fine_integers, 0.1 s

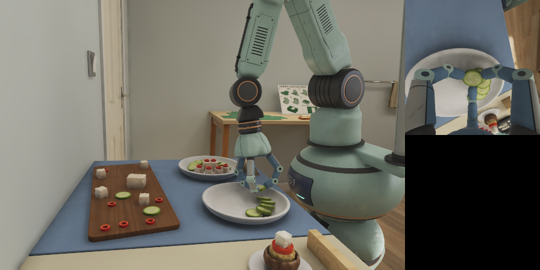R 260 138 31, -15 16 -98, -48 85 22, 33, tips 0 -24 132, 22 12 132, -21 12 132. Base. Camera 525 780 309, -17 -96 -20, -98 17 3
25982,13828,3080,7695,-29247,-3003,3281,0,-2424,13181,2179,1234,13177,-2073,1198,13196,0,0,0

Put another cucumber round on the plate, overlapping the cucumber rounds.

26064,13810,2149,7709,-29257,-2993,1805,0,-2253,13141,1842,1115,13021,-1792,1074,13043,3,1,0
